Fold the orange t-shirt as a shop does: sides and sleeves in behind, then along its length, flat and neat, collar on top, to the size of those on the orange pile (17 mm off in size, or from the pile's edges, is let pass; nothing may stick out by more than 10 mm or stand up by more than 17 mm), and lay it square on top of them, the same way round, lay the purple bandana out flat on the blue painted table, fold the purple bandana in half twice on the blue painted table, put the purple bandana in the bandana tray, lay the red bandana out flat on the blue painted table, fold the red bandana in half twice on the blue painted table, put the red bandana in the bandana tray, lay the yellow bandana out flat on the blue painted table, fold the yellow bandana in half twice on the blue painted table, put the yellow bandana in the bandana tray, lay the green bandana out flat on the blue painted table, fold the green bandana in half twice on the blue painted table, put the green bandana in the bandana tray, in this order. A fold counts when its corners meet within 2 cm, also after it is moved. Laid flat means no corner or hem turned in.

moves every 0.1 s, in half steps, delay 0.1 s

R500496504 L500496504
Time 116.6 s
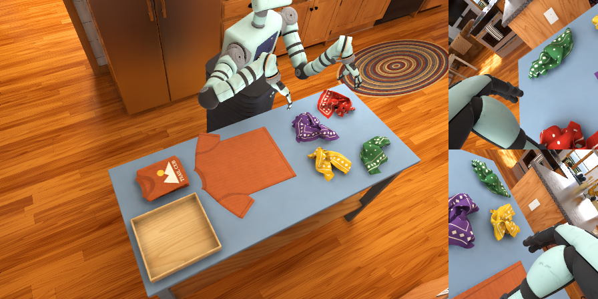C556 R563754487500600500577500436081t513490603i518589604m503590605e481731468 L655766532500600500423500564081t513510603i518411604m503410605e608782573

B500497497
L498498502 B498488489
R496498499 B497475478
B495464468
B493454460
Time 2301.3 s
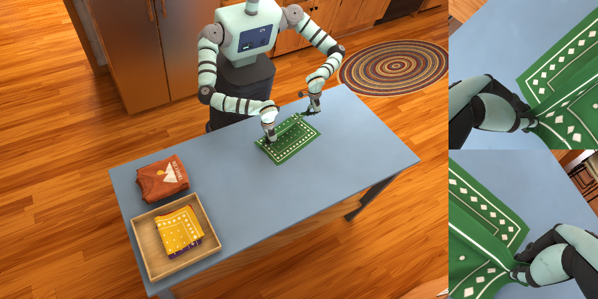C556 R552799463482594530548535420000t513535605i520541605m505541606e478753494 L610799509474593525432464564000t516464605i518456606m504464604e646754577

R511512489502502502500 L510512487500496502500
R510512487502502502500 L511512489502498502500
R510512487502502502500 L511512489502498502500
R510510487502502502500 L511512489502498504500
R511510489502502502500 L511512489502498504500
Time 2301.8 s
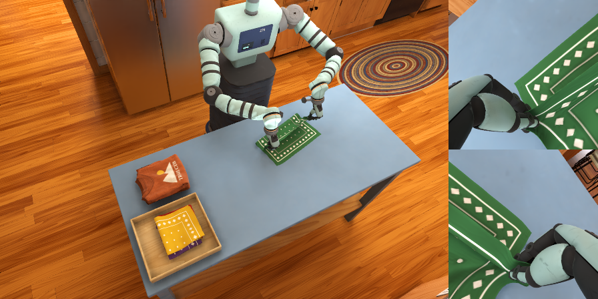C556 R556803459481592534546539420000t513535605i520541605m505541606e485754495 L613803505471592526431461561000t516464605i518456606m504464604e644756576

R511512489502504502500 L511512489502498502500
R508512487502502502500 L511512489502498502500
R509510489504502500500 L511510489500498502500
R509508491502502500500 L511510489500498502500
R509508491500502502500 L509510489502498502500
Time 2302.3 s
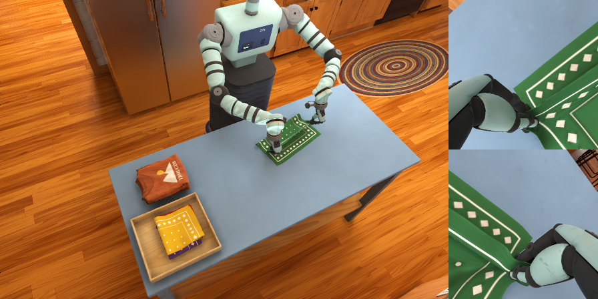C556 R559807456480591537543542420000t513535605i520541605m505541606e492754496 L616807501468591527431458559000t516464605i518456606m504464604e642758574

R509506489 L509508489
R509506489500500500500 L509506489500498500500
R507506491500502500500 L509504489
R509504491 L511504489
R511502491 L511504489498498500500
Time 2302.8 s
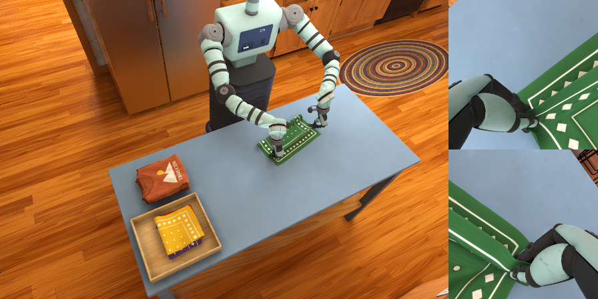C556 R562810452480590538542543420000t513535605i520541605m505541606e499753497 L619810497467590528431456557000t516464605i518456606m504464604e639758571

R507502491 L509504491
R505502493500502500500 L507504493
R503500496 L503502496
R502500498 L502500498
hold
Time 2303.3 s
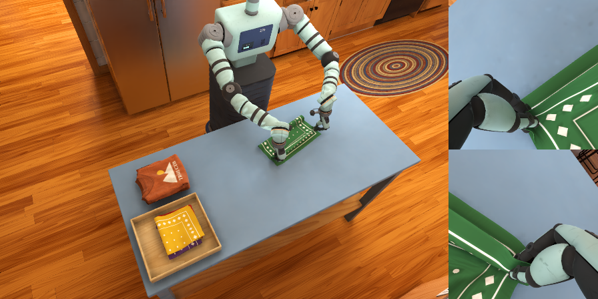C556 R564812449480590539541543420000t513535605i520541605m505541606e506751499 L621812495466590527430457557000t516464605i518456606m504464604e638759570

L500496500
hold
L498496502
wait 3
R497494504
hold
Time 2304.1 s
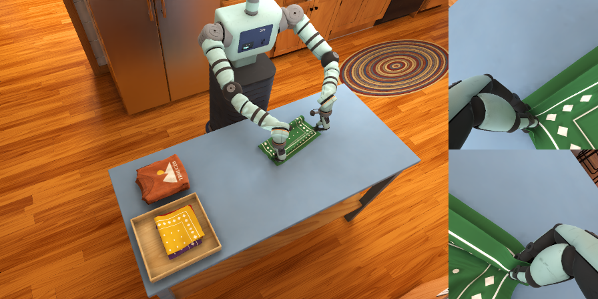C556 R564812449480590539541543420000t513535605i520541605m505541606e507751499 L622812494466590527430457557000t516464605i518456606m504464604e637759570

R497496504
hold
hold
R495492507 L497492506
R494488513 L493488511
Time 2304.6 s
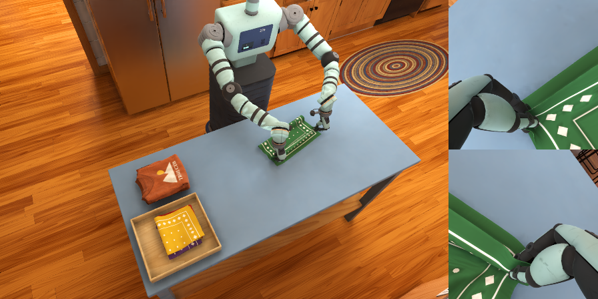C556 R564811449480590538541543420000t513535605i520541605m505541606e507751499 L622812494466590527430457557000t516464605i518456606m504464604e637759570

R490484517498498498500 L490482515
R487478524 L488476520500502498500
R483472526498498498500 L485472524
R483470528 L483470528500502498500
R484470530498498498500 L483468528498502498500
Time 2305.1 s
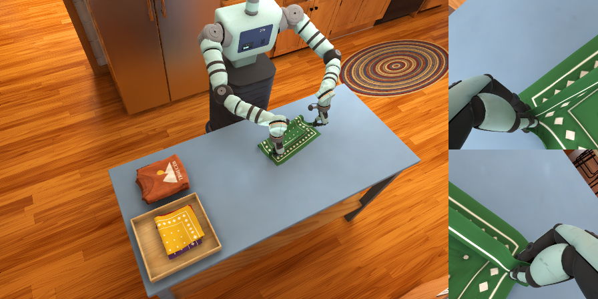C556 R561807454481591536543541419000t513535605i520541605m505541606e497753497 L619807499468591527430458558000t516464605i518456606m504464604e641757572

R484472530498496498500 L485468528498502496500
R485472526498496498500 L487472526500504496500
R487476522 L487476522500504498500
R490482517498498500500 L490480517500502498500
R494488513 L493486511498502498500
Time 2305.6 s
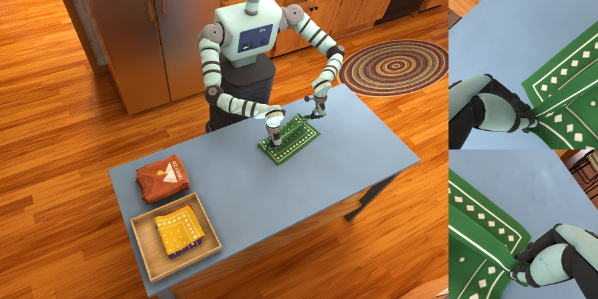C556 R558800461481592533545538419000t513535605i520541605m505541606e487753495 L615800506471592526431461561000t516464605i518456606m504464604e645754576

L499494504500500500500
R500500500502500500500 L502500500502498502500
R503504496 L504506498
R505508493502502502500 L505508495502498502500
R507510493 L507510493
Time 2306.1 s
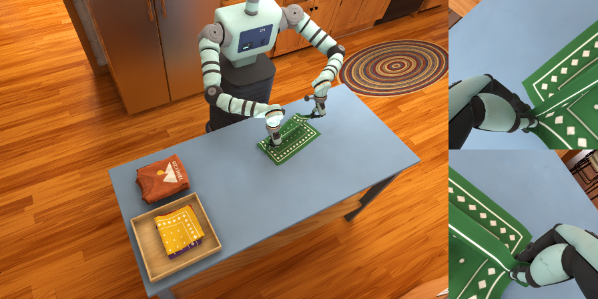C556 R558801461481592534545539420000t513535605i520541605m505541606e486753495 L616801506471592526431461560000t516464605i518456606m504464604e645754577

R507512493502502502500 L509514491500498502500
R507514491 L509516489500498502500
R509514489 L509514489
R509514489502502500500 L511514489500500502500
R509514491 L511514489502498502500
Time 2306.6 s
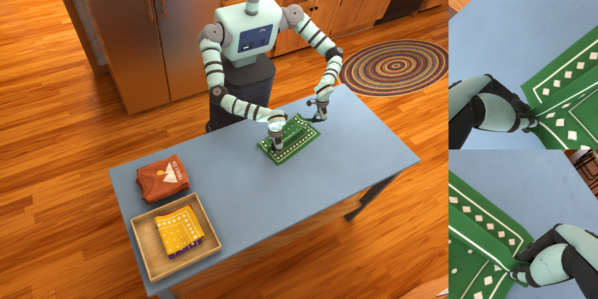C556 R560805458480591536544541420000t513535605i520541605m505541606e492754496 L618805503469591527431459559000t516464605i518456606m504464604e644756575

R507512489500502502500 L509512489
R507510491 L509510489
R507508491500500500500 L509510491500498502500
R509508491502502500500 L509510491
R509508491 L511508489
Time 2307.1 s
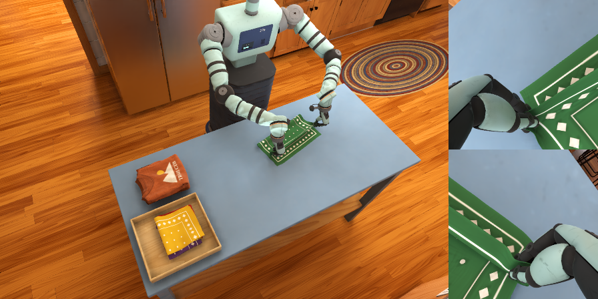C556 R563809455480590538542543420000t513535605i520541605m505541606e498754497 L621809499467590528430456557000t516464605i518456606m504464604e641758573

R509506491 L511508489500498500500
R507506491500502500500 L509508489
R505506491 L507506491
R505502495 L505502493500500500500
R502498498 L503500496
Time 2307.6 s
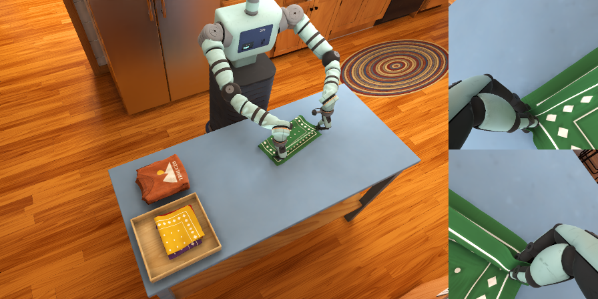C556 R566812451480590539541544420000t513535605i520541605m505541606e506753499 L624812496466590528430456556000t516464605i518456606m504464604e639758571

hold
hold
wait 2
R498498502 L500496500
L500498500
R498498502498500500500 L502500498
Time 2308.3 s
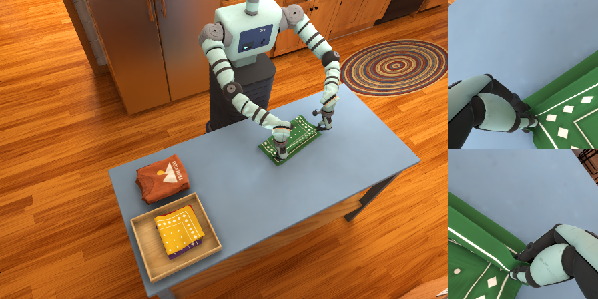C556 R566812451481590539541543420000t513535605i520541605m505541606e508752500 L625813495466590528430456556000t516464605i518456606m504464604e638758570

R500500500 L503500496
R500500500498500498500 L503500496
R500498500 L504500498
R498498500498500498500 L502500498
R498498502 L500498498
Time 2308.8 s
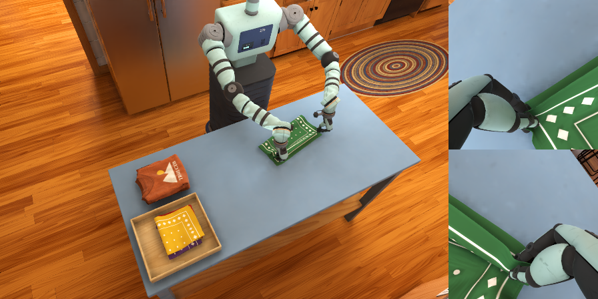C556 R567813450481591538541542419000t513535605i520541605m505541606e509752500 L626814493466590528430456556000t516464605i518456606m504464604e637758569

R498498502498500500500 L500498500
hold
hold
hold
hold
R497496506498500498500t501516494i497491496m499493496 L497496504t499483493i498513494m500502498
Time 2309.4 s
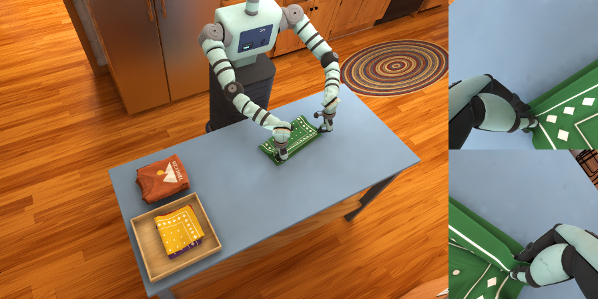C556 R567813450481591536541541419000t513535605i520541605m505541606e509752500 L626814493466590528430456556000t516464605i518456606m504464604e637758568

R495496509496500499500t501506497i498498498m499501498 L495494507498500498500t498494497i500503499m500494500
R493496507496500497500t500495499i498508500m499511500 L495494505496502497500t498507499i501495499m500490501
R495494507496500497500t500490500i499510500m500512499 L497494504496502497500t498512499i503490500m500487501
R495496505t500488500i499512500m500512499 L499496504498500496500t497512499i502489500m500487501
R497498504498500498500i499508500m500506499 L499496504498500496500i500494500m500490501
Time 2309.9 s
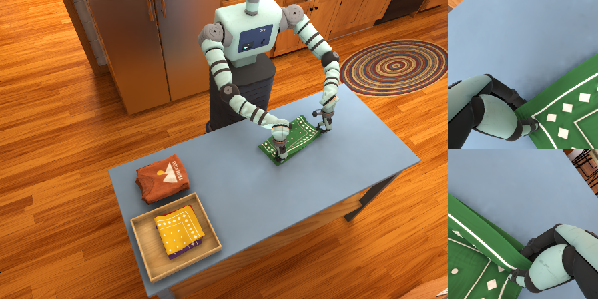C556 R566813451483593533542537417006t513530604i518548605m504550606e504754499 L625813494468591526430459558005t514470604i518449606m504454605e638759570

R497496504496500497500t500497500i499503500m500502500 Lt500503500i500499499m500495500
L498496502498500498500i500502499
R494496503496500499500 L498496502
R496498502496500499500t500497500i500503500m500503500 L499496504498500498500t500503500i500497500m500497500
R496498500496500497500 L500496504498500496500
